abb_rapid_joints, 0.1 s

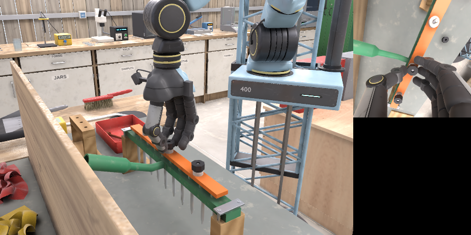R joints -26 33 -52 118 37 47 147, 599 -147 177, 0 0 -100, -97 26 0, 23, tips 0 -23 176, 30 13 176, 0 24 179, -30 13 176. Torso joints 524. Camera 1210 144 495, -85 -38 -36, -40 92 -1
MoveAbsJ [-26.3,33.2,-52.1,117.9,36.6,46.6,147.3], vmax, fine, tool0;
g_MoveTo 23.5;
Set_thumb [0.0,-22.9,175.9];
Set_index [30.3,12.7,175.8];
Set_middle [0.0,23.9,179.1];
Set_ring [-30.3,13.1,175.8];
Set_torso [523.9];

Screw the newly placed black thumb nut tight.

MoveAbsJ [-25.5,32.6,-50.8,118.0,35.4,46.1,143.0], vmax, fine, tool0;
g_MoveTo 24.3;
Set_thumb [0.0,-22.8,175.4];
Set_index [30.3,14.2,175.8];
Set_middle [0.0,24.6,178.9];
Set_ring [-30.3,13.7,175.7];
